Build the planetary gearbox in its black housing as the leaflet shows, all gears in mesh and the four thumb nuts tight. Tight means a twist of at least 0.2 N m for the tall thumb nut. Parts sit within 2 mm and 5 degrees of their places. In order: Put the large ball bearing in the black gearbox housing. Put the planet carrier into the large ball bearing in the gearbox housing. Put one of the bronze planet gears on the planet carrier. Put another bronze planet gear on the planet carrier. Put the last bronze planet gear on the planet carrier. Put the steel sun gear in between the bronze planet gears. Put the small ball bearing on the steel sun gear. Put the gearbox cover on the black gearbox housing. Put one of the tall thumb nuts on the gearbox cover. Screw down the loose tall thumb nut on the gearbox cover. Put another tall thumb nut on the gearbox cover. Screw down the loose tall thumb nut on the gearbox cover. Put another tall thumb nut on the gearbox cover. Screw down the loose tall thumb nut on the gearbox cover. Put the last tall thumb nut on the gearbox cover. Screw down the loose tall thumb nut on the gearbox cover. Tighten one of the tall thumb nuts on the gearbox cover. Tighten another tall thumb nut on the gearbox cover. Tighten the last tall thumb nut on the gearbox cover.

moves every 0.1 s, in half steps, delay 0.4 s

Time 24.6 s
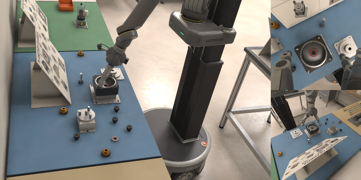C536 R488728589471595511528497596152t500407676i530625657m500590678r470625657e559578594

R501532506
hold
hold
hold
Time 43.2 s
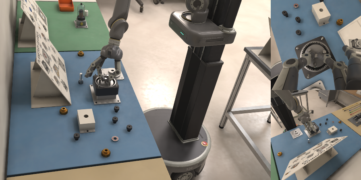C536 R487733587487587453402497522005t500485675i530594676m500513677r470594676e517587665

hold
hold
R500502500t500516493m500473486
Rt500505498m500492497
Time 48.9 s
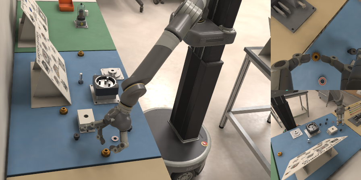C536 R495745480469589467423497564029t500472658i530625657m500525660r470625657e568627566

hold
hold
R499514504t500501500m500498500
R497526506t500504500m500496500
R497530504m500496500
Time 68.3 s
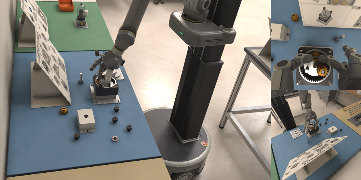C536 R480734584460591490476501597016t500479658i530595676m500518660r470604673e541579608

R500500500500500500500i500513490r500508493
Ri500511492r500508493
hold
B501500500
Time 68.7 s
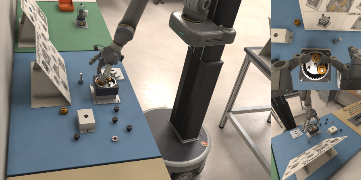C536 R478728584460591488478503597029t500473658i530612667m500525660r470616664e543575611

Ri500501499 B510500500
B525500500
B537500500
B541500500
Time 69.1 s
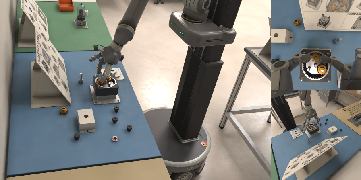C536 R478728583460591488477503597029t500472658i530624658m500525660r470623658e544575611

B536500500
B521500500
hold
hold
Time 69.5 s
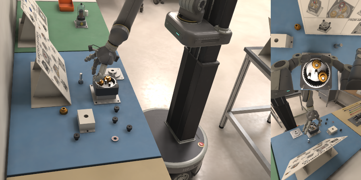C536 R469728580460591488477503597029t500472658i530625657m500525660r470624657e535575607

hold
hold
hold
hold
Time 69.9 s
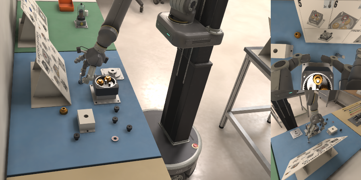C536 R460728576461591488477503597029t500472658i530625657m500525660r470624657e525575603

hold
hold
R490490490492508497500
R479482480483516493500
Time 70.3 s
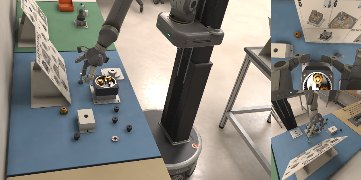C536 R460728577460591488477503597029t500472658i530625657m500525660r470624657e525575604

R465502466477528490500
R455528454476538488500
R462534451484538489500
R473524459493534495500
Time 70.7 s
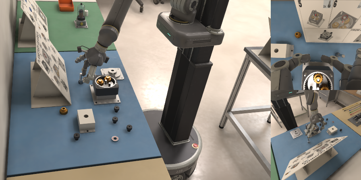C536 R459727576461591487480505598029t500472658i530625657m500525660r470624657e525575604

R481516460496532497500e540544412
R480514464500530498500
R481512468504528499500e566558402
R487510469506528499500e569564408
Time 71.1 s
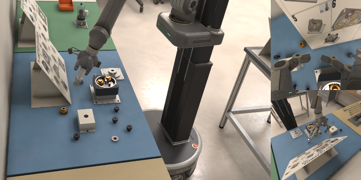C536 R450731566464592483509522597029t500472658i530625657m500525660r470624657e523584596

R489508472508528501500e568574414
R485510469512530500500e569594417
R482512462516534499500
R483514458517536497500
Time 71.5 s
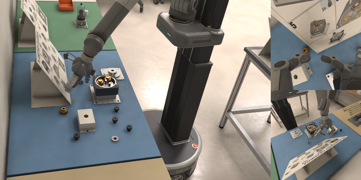C536 R447734559464593490529521593029t500472658i530625657m500525660r470624657e532593581

R484518461517536497500
R485522467519536497500
R489530472517530497500
R490540476511524496500
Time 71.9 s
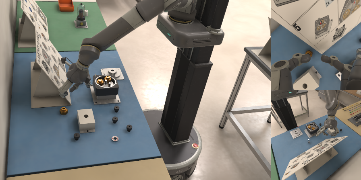C536 R444736553465593507551513585029t500472658i530625657m500525660r470624657e545612564

R492534488507516497500
R496516497
hold
R502498498
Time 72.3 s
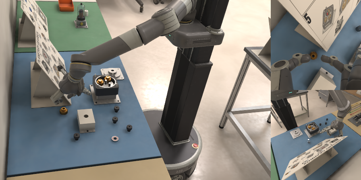C536 R441742544473592530573500568029t500472658i530625657m500525660r470624657e541641561

hold
hold
hold
R500512500t500505500m500496500
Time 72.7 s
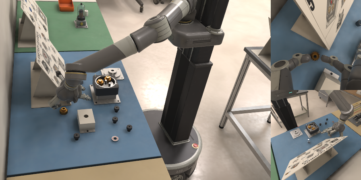C536 R440745543475591533577498564029t500472658i530625657m500525660r470624657e539645562

R500526500t500503499i500499501m500496498r500499501
R498530500t500503500i500499500m500497500r500501500
R500524498t500501499i500499501m500496499r500499501
R502514500t500504498i500494505m500492497r500495504
